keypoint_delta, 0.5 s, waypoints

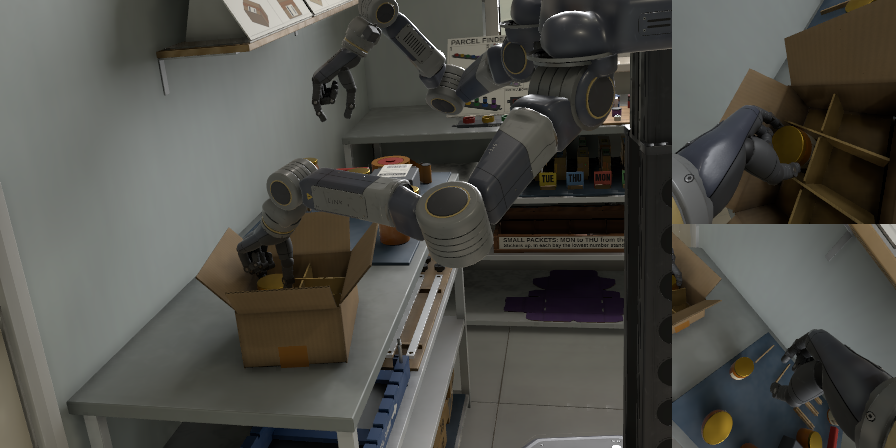R -41 355 1716, 0 100 0, -100 0 -5, 22, tips 15 21 124, 15 73 125, 6 44 74, -10 40 66, -22 39 59. L -171 568 1331, 0 100 0, 67 0 -74, 36, tips 16 -15 125, 17 -87 126, 6 -45 62, -10 -43 56, -22 -42 51. Base. Camera 668, -4 33 94, 99 11 0

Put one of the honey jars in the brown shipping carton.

R500500500505500500496500500t500500500i499501500m500500500r500500500l500500500 L500511500490499512510499490t503465490i502535494m500500500r500500500l500500500 B500500500
